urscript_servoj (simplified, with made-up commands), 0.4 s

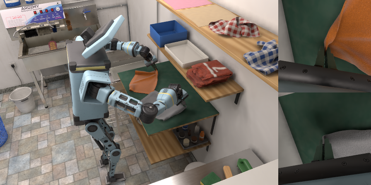R joints 76 42 -75 85 57 -65 -57, 600 -259 940, 45 7 -89, -87 -20 -45, 3. L joints 74 46 -75 94 55 -66 -52, 573 255 944, 45 -8 -89, -87 18 -46, 4. Torso joints 509. Base. Camera -31 -1358 2092, 20 75 -64, 95 -30 -5
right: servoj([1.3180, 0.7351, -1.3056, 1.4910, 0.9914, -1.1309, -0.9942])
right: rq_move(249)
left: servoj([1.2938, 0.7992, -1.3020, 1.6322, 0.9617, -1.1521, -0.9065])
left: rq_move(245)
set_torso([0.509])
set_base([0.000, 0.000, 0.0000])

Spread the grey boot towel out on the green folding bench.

right: servoj([1.3366, 0.6069, -1.3411, 1.2911, 0.9229, -1.0567, -1.1328])
right: rq_move(254)
left: servoj([1.2986, 0.7105, -1.3432, 1.5079, 0.8665, -1.0858, -1.0134])
left: rq_move(255)
